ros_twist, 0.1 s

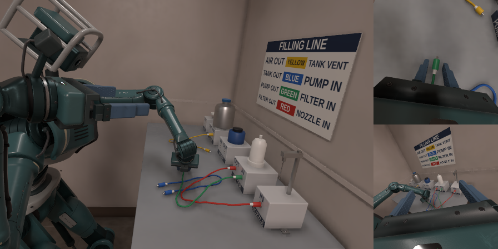R 300 -363 405, 80 60 -7, 59 -80 -8, 110. L 506 114 16, 10 68 -73, 99 -14 0, 34. Base. Camera 354 -797 495, 15 95 -29, 99 -13 10

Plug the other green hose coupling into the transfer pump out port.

right_twist: {linear: {x: 0.000, y: 0.000, z: 0.000}, angular: {x: 0.00, y: 0.00, z: 0.00}}
right_gripper: {position: 0.110}
left_twist: {linear: {x: 0.000, y: 0.000, z: 0.000}, angular: {x: 0.00, y: 0.00, z: 0.00}}
left_gripper: {position: 0.000}
cmd_vel: {linear: {x: 0.000, y: 0.000}, angular: {z: 0.00}}
